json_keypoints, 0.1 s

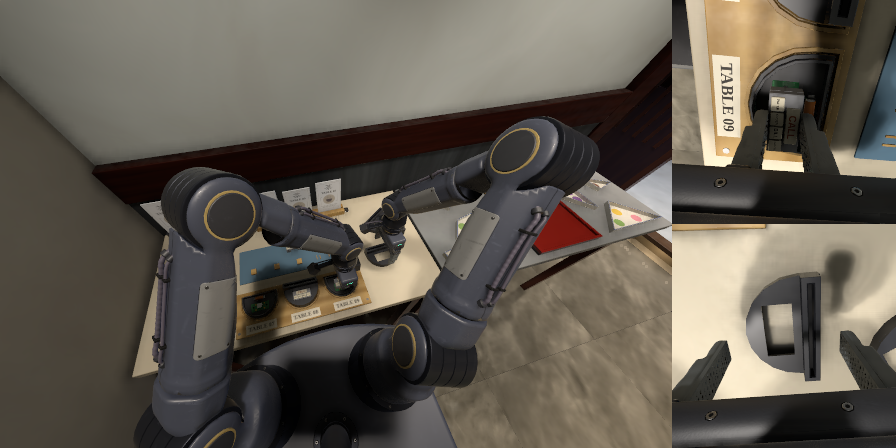R 387 -287 60, 0 0 -100, 100 6 0, 96. L 315 -118 52, 0 0 -100, 100 0 0, 27. Base. Camera 44 -21 727, 58 -16 -80, -26 -97 0
{"right": {"points": [387.5, -286.5, 179.9, 329.5, -290.3, 60.0, 445.3, -283.3, 59.9]}, "left": {"points": [315.8, -117.5, 171.7, 338.9, -117.9, 51.6, 291.9, -118.0, 51.7]}, "base": [0.0, 0.0, 0.000]}

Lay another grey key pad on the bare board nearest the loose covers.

{"right": {"points": [386.6, -286.9, 164.1, 328.4, -290.1, 44.2, 444.2, -284.1, 44.0]}, "left": {"points": [315.0, -116.9, 166.0, 335.6, -117.2, 46.0, 293.5, -117.4, 46.1]}, "base": [-0.1, -0.1, 0.000]}
